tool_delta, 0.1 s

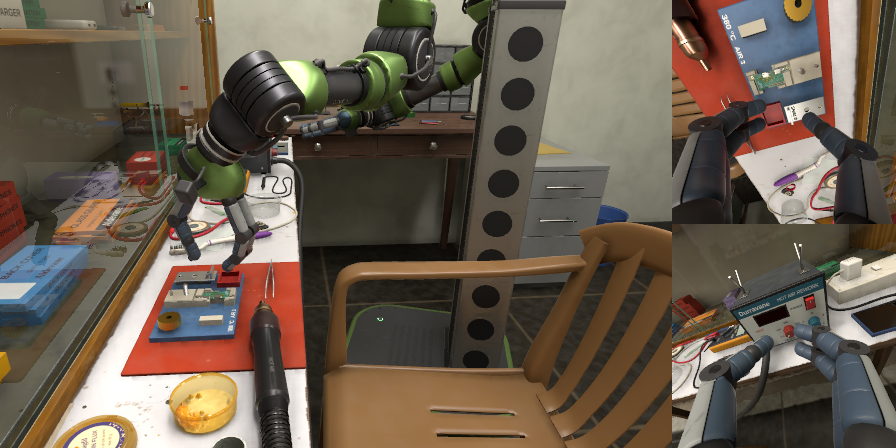R -76 246 1279, -96 26 -9, -3 25 97, 22, tips 0 -20 146, 12 19 146, -12 19 146. L -166 285 584, -7 100 1, -97 -7 25, 40, tips 0 29 146, 12 -28 147, -12 -28 147. Base. Camera 348, 1 38 93, 100 -2 0

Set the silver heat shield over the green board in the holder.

R500500500500500500501t500500500i500500500m500500500 L495504502499501487499t500500500i500500500m500500500
